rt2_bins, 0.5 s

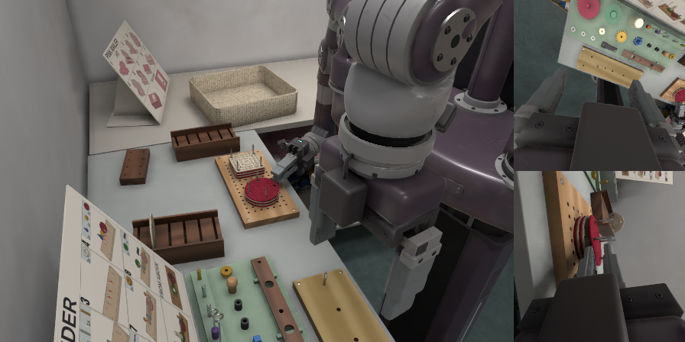R 133 -372 61, 94 31 -16, 15 5 99, 15. L 429 198 420, 0 0 -100, 0 -100 0, 94. Base. Camera 651 378 718, -42 -70 -58, -86 51 1

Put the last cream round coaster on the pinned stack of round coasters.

0 145 128 171 135 150 126 200 128 128 128 128 128 128 0 128 128 128
